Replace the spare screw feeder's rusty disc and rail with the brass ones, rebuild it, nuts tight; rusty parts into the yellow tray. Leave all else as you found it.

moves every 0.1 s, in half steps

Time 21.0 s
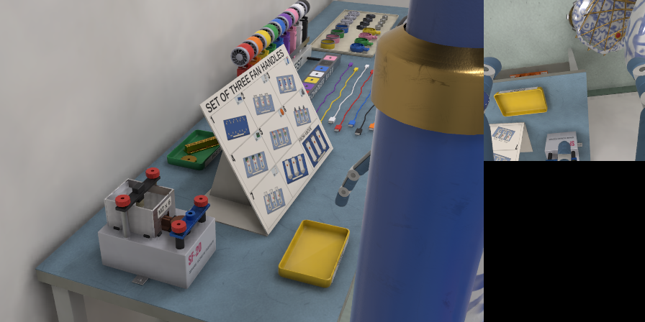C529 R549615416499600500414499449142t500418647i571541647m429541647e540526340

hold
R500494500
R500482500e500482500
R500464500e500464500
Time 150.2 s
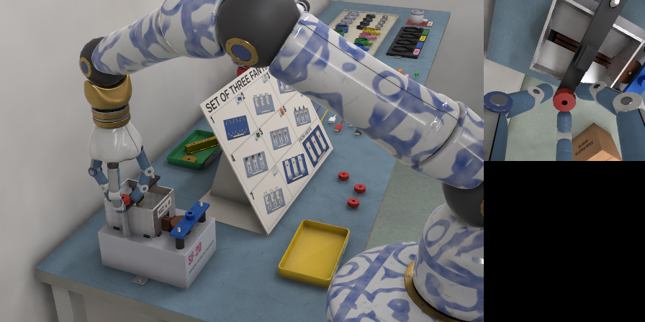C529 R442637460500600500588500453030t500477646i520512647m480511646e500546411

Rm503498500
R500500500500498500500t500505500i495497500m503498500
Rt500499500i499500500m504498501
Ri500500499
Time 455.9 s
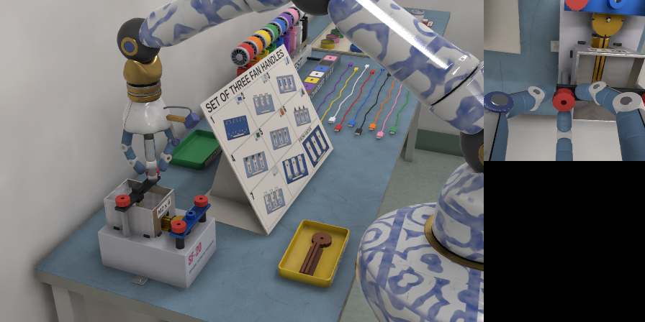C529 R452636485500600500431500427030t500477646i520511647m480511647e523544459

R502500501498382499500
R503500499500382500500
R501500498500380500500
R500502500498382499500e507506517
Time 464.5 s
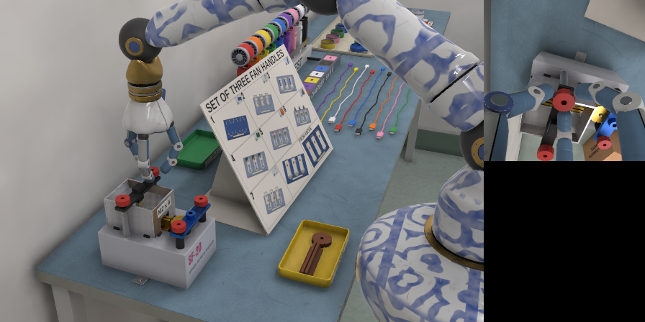C529 R452636485500600500580500441030t500477646i520511647m480512647e527546469

hold
hold
Rt500503500i497499500m503498499
Rt500505500i495498500m505497499
hold
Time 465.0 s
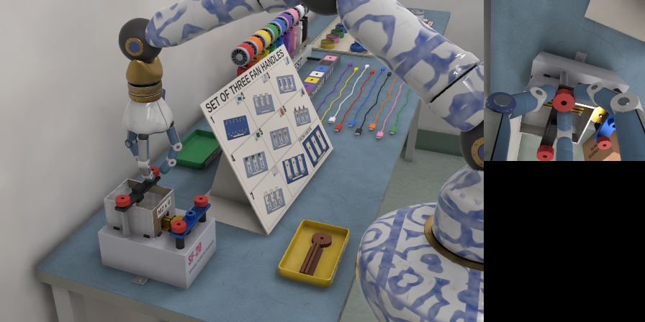C529 R452636485500600500580500441024t500480647i517510647m482510647e527546469

R500500500500502500500i495497500m504497500
Ri498499499m501499499
R500500500500508500500t500507497i492495496m508495496
R500500500500544500500t500512495i486492492m514492492
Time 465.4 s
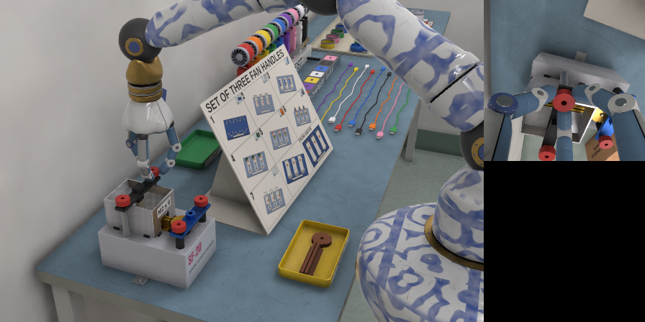C529 R452636485500600500577500436022t500481647i516509647m483510646e527546469

R500500500500582500500t500515493i482490490m518489490
R500500500500604500500
R500498500500610500500
R500498500502610501500
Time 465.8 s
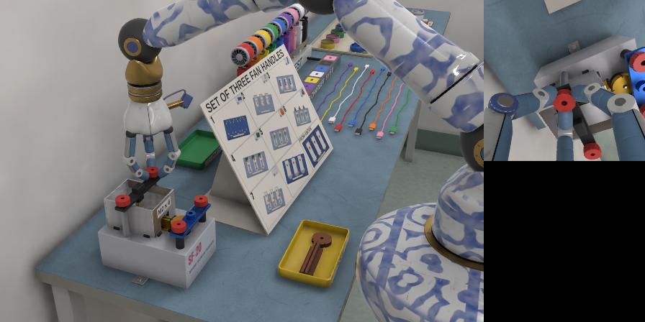C529 R452636485500600500514500401020t500482646i516508646m485510646e525545465

R500498500502610501500m515489491
R500498500500610500500
R500498500500610500500
R500498500500610500500
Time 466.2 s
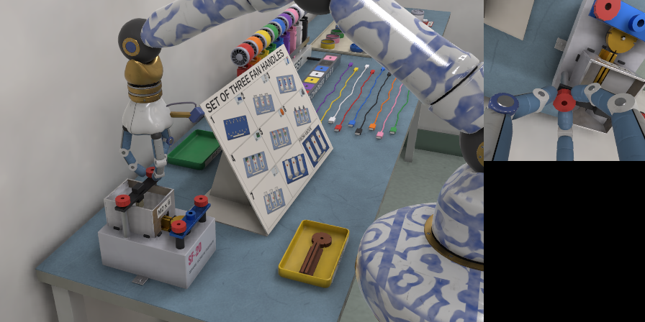C529 R452636485500600500439500420020t500482646i516508646m485510646e524544461

R500498500502610501500
R500498500502610501500
R500498500502610501500
R500498500500610500500i482492490m515488491
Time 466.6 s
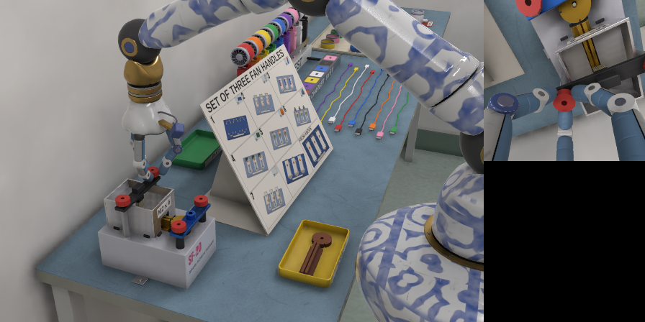C529 R452636485500600500401500487020t500482646i516508646m485510646e522543456

R502498501500610500500
R502498501500610500500
R502498501502610501500
R500498500502610501500
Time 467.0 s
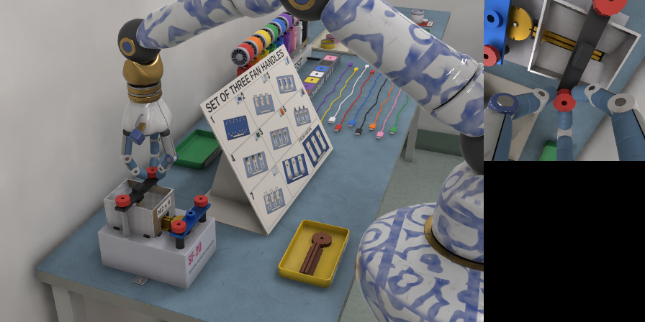C529 R452636484500600500421500562020t500482646i515509646m485510646e519544451

R500498500502610501500e487504470
R502498501502610501500
R502498501502610501500
R502498501502610501500
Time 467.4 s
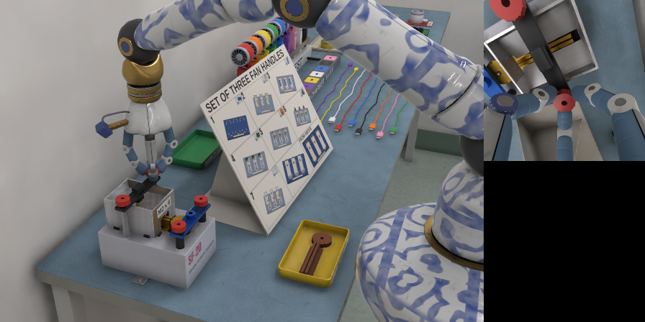C529 R452636485500600500489500599020t500482646i515509646m485509646e517545446

R502498501502610501500
R502498501500610500500
R500498500500610500500
R500498500502612501500
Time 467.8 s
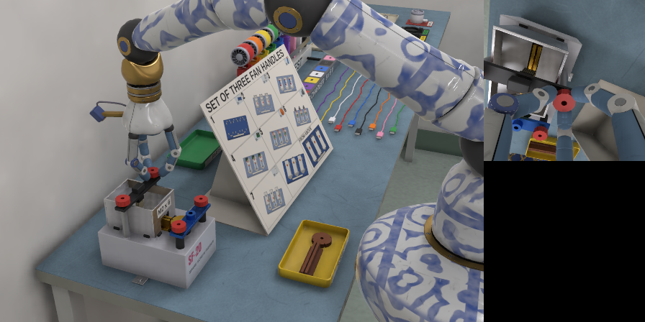C529 R452636485500600499563500578020t500482646i515509646m484509646e515546442

R502498501502610501500
R502498501502610501500
R500498500502610501500
R501498498502610501500i482493490m515488490
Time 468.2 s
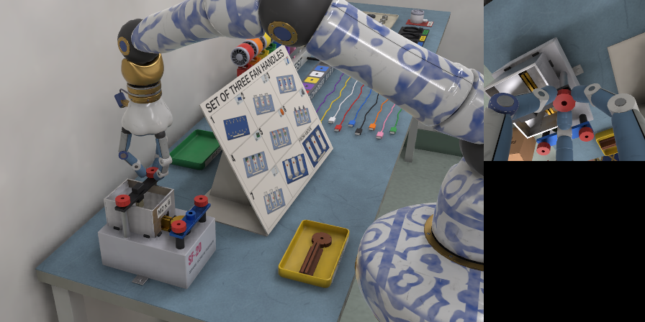C529 R452636485500600500600500510020t500482646i515509646m484509646e513548437

R500498500502604501500
R500498500500566500500
R500498500500526500500
hold
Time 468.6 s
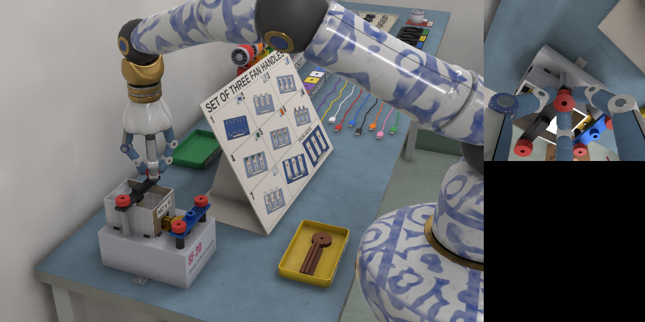C529 R452636485500600500595500470020t500482646i514510646m484509646e511550435

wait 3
R501496498
Ri483491490
hold
hold
Rt500507497i491495496m508494496
Rt500501500i499500500m500500501
Rt500499500i501501500m499500500
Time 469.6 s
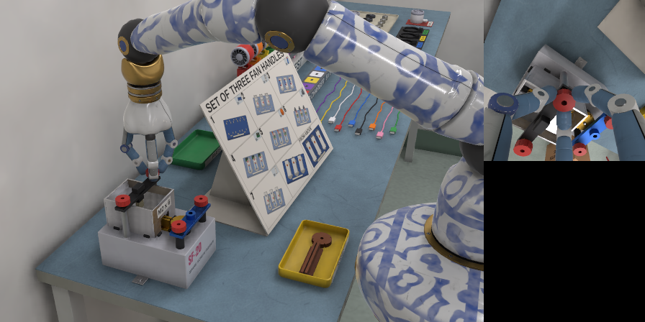C529 R452636485500600500596500471021t500482647i516509647m483509647e511550435

R500498500500492500500t500499500m499501500
R500498500501452498500t500498499i501501499m498501499
R500498500501410498500t500498499i502501499m498501499
R500500500498388499500t500498499
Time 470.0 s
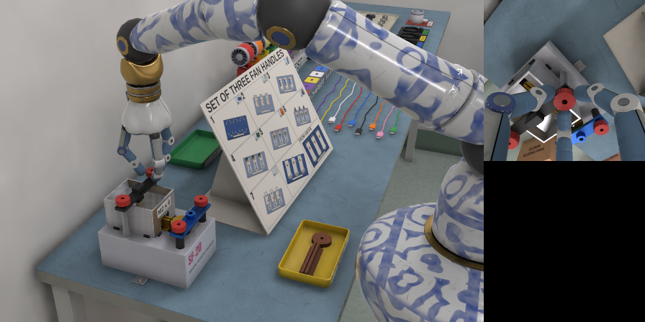C529 R452636484500600500600500503026t500479646i517511646m481510646e512549436

R502500501498382499500
R502500501498382499500t500499500
R500498500498382499500i501500501m500500501
R500498500498382499500t500499501e508492518
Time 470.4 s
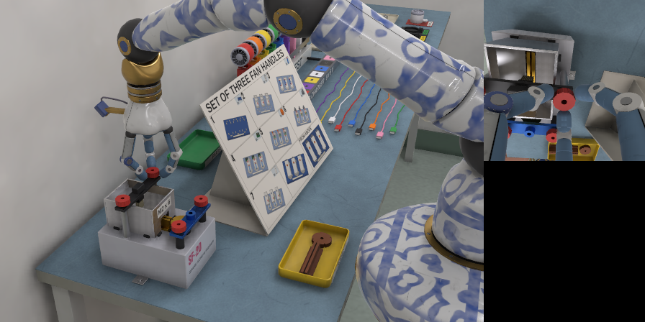C529 R452636485500600500564500576029t500478646i519512646m480511646e515546441

R500500500498382499500m500501501
R500500500498382499500
R502500501498382499500
R500500500498382499500
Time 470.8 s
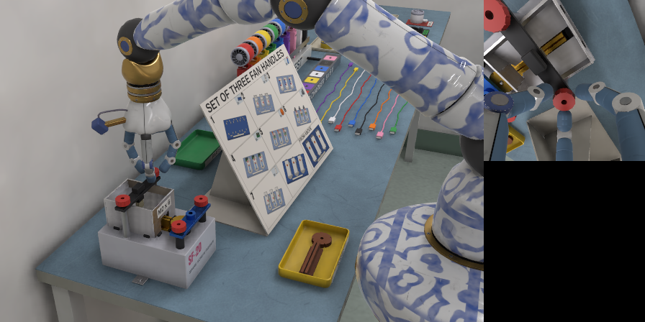C529 R452636485500600500485500599030t500477647i519512647m480512647e517545445

R500500500498382499500
R500500500498382499500
R502500501498382499500
R500500500500380500500
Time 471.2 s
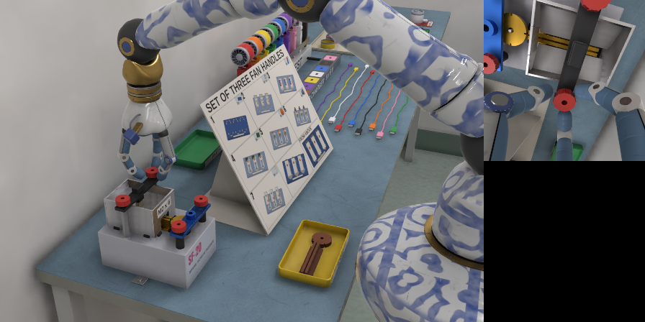C529 R452636485500600500416500554030t500477647i519512647m480512647e519544451

R500498500500380500500
R500498500498382499500
R500500500498382499500
R500502500498382499500
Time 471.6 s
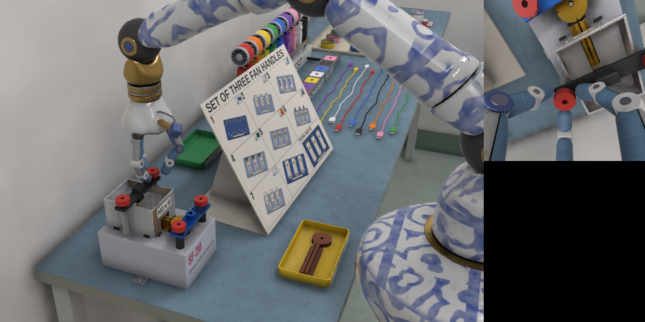C529 R452636485500600500404500472030t500477647i519512647m480512647e521543456

R500500500498382499500
R500498500498382499500
R500500500500382500500
R503500499500382500500
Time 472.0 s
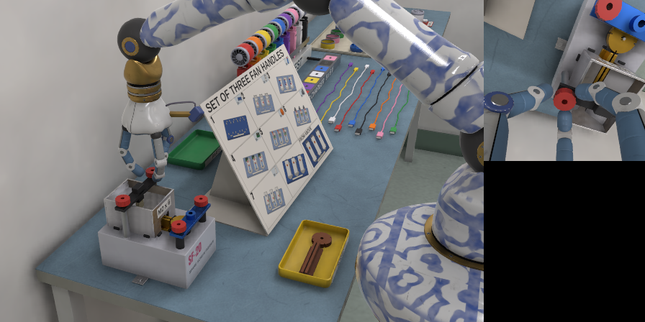C529 R452636485500600500458500409030t500477647i519512647m480512647e524544461

R503500499500382500500
R500500500498382499500
R500500500498382499500
R500500500500382500500
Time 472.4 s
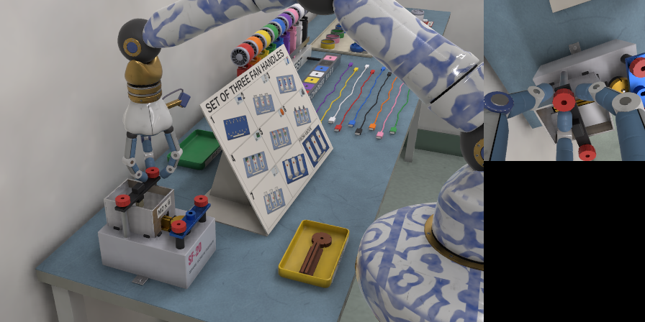C529 R452636485500600500541500409030t500477647i519512647m480512647e526546466

R500500500500390500500
R500500500500430500500
R500500500500472500500
hold
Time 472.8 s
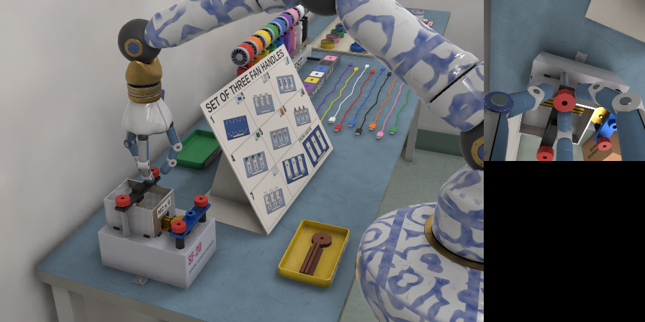C529 R452636485500600500581500442030t500477647i519512647m480512647e527547469

hold
hold
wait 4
Rt500506500i495497500m505497500
hold
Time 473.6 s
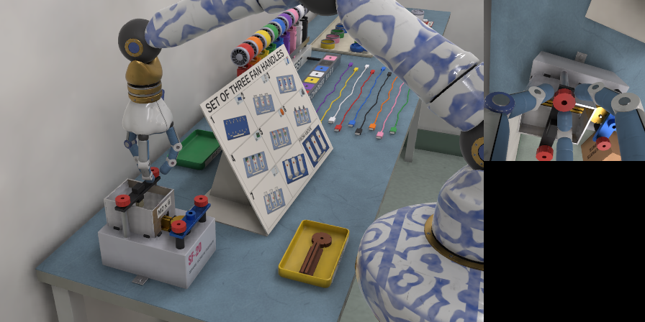C529 R452636485500600500581500442026t500479647i518511647m482511647e527547469

Rt500506500i495497500m505497500
R500500500500502500500t500502499i498498499m502498499
Rt500507496i491495495m509495495
R500500500500508500500t500512494i485491491m515491491
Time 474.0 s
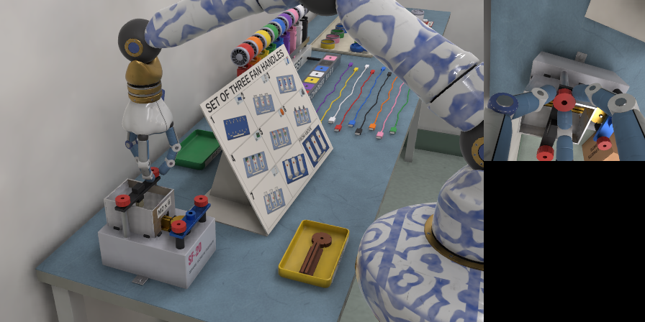C529 R452636485500600500580500441022t500481647i516509647m484510647e527547469

R500500500500544500500t500515493i481489489m518489489
R500500500500582500500
R500498500500604500500i482490490
R500498500500610500500
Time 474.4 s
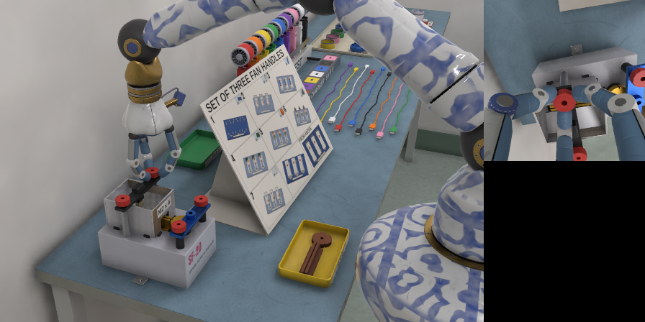C529 R452636485500600500534500406020t500482646i515509646m485509646e526546466

R500498500502610501500
R500498500502610501500
R500498500502610501500
R500498500500612500500
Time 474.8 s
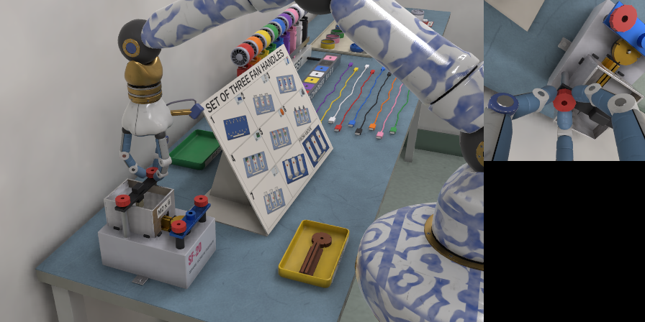C529 R452636485500600500457500410020t500482646i516509646m485509646e524544462

R500498500500612500500
R500498500502610501500
R500498500502610501500
R500498500502610501500
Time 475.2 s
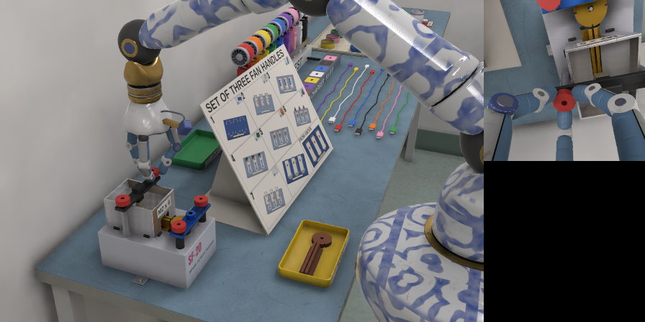C529 R452636485500600500405500468020t500482646i516509646m485509646e522544457

R502498501500610500500
R502498501500610500500
R500498500502610501500
R500498500502610501500
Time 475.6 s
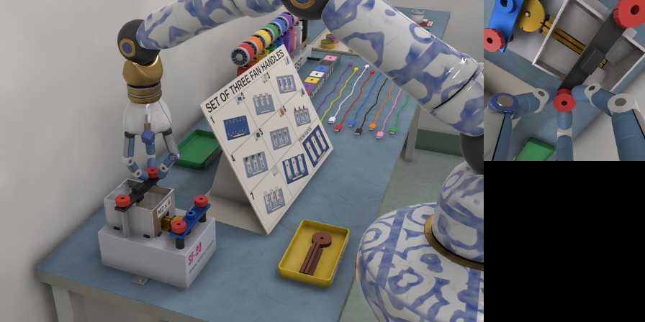C529 R452636485500600500410500545020t500482646i515509646m485509646e520544452

R502498501502610501500
R502498501502612501500e487504470
R502498501502612501500
R500498500502610501500
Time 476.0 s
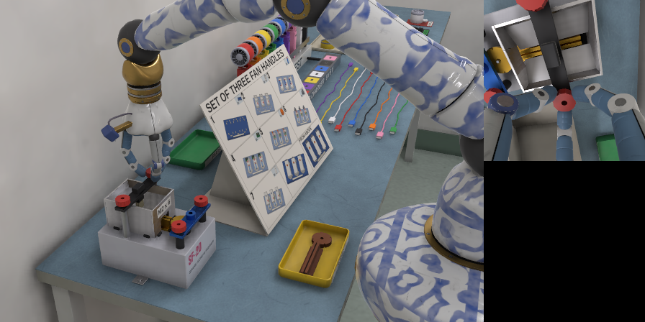C529 R452636485500600500470500595020t500482646i516509646m485509646e517544447

R500498500502610501500
R502498501502610501500
R502498501502610501500
R500498500502610501500
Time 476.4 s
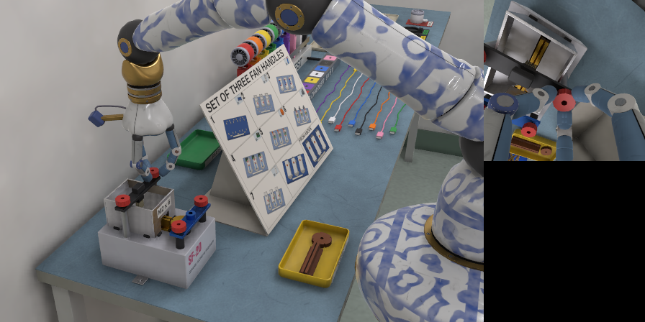C529 R452636485500600500546500589020t500482646i515509646m485509646e515546442

R500498500502610501500
R502498501502610501500
R500498500502610501500
R500498500502610501500
